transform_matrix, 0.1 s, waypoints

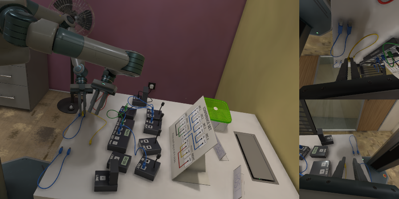R 379 -230 178, -60 -42 -68, -58 82 0, 30. L 378 -95 88, -25 -73 -63, 95 -32 0, 11. Base. Camera -116 -1236 949, 56 66 -51, 81 -57 15
right matrix: -0.555 -0.577 -0.599 0.379 -0.395 0.816 -0.421 -0.230 0.732 0.003 -0.681 0.178; gripper: 0.030
left matrix: 0.206 0.947 -0.248 0.378 0.598 -0.323 -0.734 -0.095 -0.774 0.003 -0.633 0.088; gripper: 0.011
base: 0.000 0.000 0.000

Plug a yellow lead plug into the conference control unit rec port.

right matrix: -0.555 -0.579 -0.597 0.384 -0.397 0.816 -0.421 -0.238 0.731 0.003 -0.682 0.106
left matrix: 0.200 0.947 -0.252 0.384 0.599 -0.321 -0.733 -0.100 -0.775 -0.004 -0.631 0.087; gripper: 0.000
base: 0.000 0.000 0.001
